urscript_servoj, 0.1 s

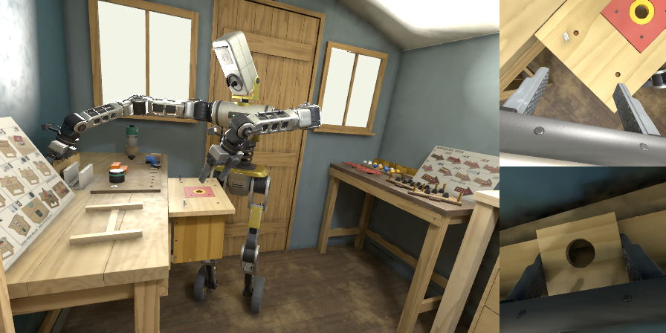R joints 96 68 -118 56 78 -55 62, 488 -675 934, 22 -45 -87, -90 -44 0, 80. L joints 98 20 -105 70 126 -68 -78, 511 13 1001, -13 -44 -89, -88 47 -10, 80. Torso joints 441. Base. Camera 1260 258 1251, -96 -16 -25, -19 98 10
servoj([1.6696, 1.1810, -2.0681, 0.9723, 1.3572, -0.9547, 1.0737]) # right
rq_move(70) # right
servoj([1.7035, 0.3468, -1.8271, 1.2249, 2.1926, -1.1867, -1.3541]) # left
rq_move(70) # left
set_torso([0.441])
set_base([0.000, 0.000, 0.0000])

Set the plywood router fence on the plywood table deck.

servoj([1.7762, 1.2432, -2.0988, 1.0262, 1.3342, -1.0039, 1.0409]) # right
rq_move(94) # right
servoj([1.7051, 0.3521, -1.8286, 1.2337, 2.1895, -1.1810, -1.3502]) # left
set_base([0.000, 0.000, -0.0001])
